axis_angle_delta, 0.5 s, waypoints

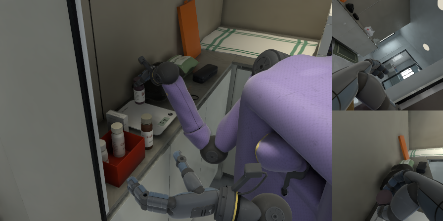R 360 -592 165, 59 -48 -65, -63 -78 1, 28, tips 17 18 105, 26 62 106, 7 62 106. L 465 -8 285, 39 -90 17, -92 -38 11, 83, tips 17 11 104, 26 -92 107, 7 -92 107. Camera 576 372 666, -26 -80 -54, -95 31 1

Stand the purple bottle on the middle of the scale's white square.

right position: -0.1 -0.1 -4.6; rotation: 0.04 -0.21 -0.98 0.9; gripper: 1.4; thumb: 0.2 1.9 -0.5; index: 0.0 -1.3 -0.4; middle: 0.0 -0.7 -0.2
left position: 0.0 0.0 0.0; rotation: -0.60 -0.79 0.11 0.1
